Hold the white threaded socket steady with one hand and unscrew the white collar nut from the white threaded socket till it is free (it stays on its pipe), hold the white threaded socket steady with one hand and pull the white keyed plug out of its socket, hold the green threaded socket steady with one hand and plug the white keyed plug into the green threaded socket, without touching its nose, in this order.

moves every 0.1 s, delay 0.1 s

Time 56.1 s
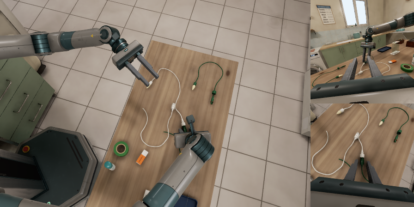C567 R531728312496589545600500508034e473657222 L497690352568515429428501431040e368701405

R500452476
R500449474
R500452477
R500466484
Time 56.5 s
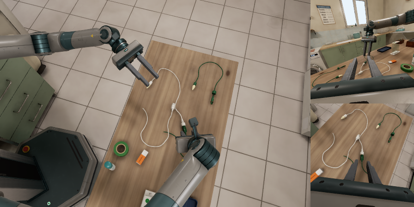C567 R532714305497589545600500508034e472651215 L497690352568515429428501431040e368701405

hold
hold
R498498500
hold
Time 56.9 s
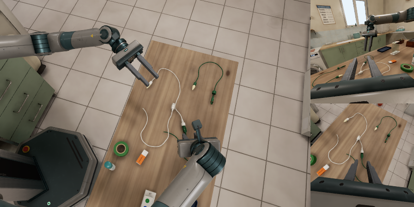C567 R532706301497589545600500508034e472647212 L497690352568515429428501431040e368701405

hold
hold
hold
hold
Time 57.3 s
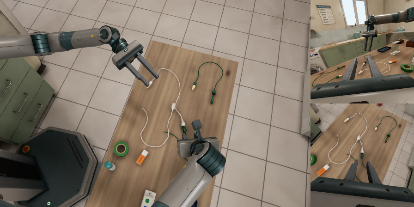C567 R532706301496589545600500508034e472647212 L497690352568515429428501431040e368701405

hold
hold
hold
hold
